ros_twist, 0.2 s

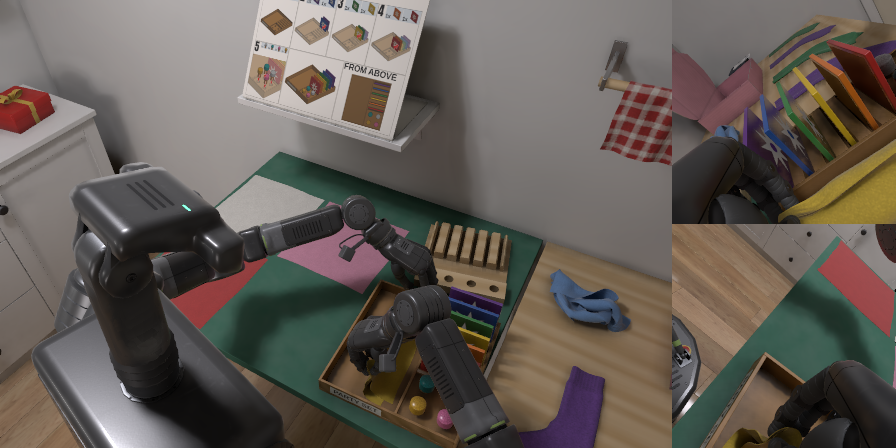R 370 -18 76, 4 -13 -99, -30 94 -14, 0, tips 16 44 122, 21 57 125, 4 55 124, -13 52 122, -28 54 109. L 579 45 73, 7 -24 -97, -29 92 -25, 0, tips 16 -43 122, 21 -58 125, 3 -58 125, -12 -53 122, -28 -55 109. Base. Camera -54 -386 956, 51 54 -67, 71 -70 -3

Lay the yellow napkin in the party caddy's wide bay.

right_twist: {linear: {x: -0.009, y: 0.030, z: -0.024}, angular: {x: 0.00, y: 0.00, z: 0.00}}
right_gripper: {position: 0.000}
right_thumb: {thumb_x: 0.000, thumb_y: 0.000, thumb_z: 0.000}
right_index: {index_x: 0.000, index_y: 0.000, index_z: 0.000}
right_middle: {middle_x: 0.000, middle_y: 0.000, middle_z: 0.000}
right_ring: {ring_x: 0.000, ring_y: 0.000, ring_z: 0.000}
right_little: {little_x: 0.000, little_y: 0.000, little_z: 0.000}
left_twist: {linear: {x: -0.008, y: 0.029, z: -0.022}, angular: {x: 0.02, y: -0.01, z: 0.00}}
left_gripper: {position: 0.000}
left_thumb: {thumb_x: 0.000, thumb_y: 0.000, thumb_z: 0.000}
left_index: {index_x: 0.000, index_y: 0.000, index_z: 0.000}
left_middle: {middle_x: 0.000, middle_y: 0.000, middle_z: 0.000}
left_ring: {ring_x: 0.000, ring_y: 0.000, ring_z: 0.000}
left_little: {little_x: 0.000, little_y: 0.000, little_z: 0.000}
cmd_vel: {linear: {x: 0.000, y: 0.000}, angular: {z: 0.00}}
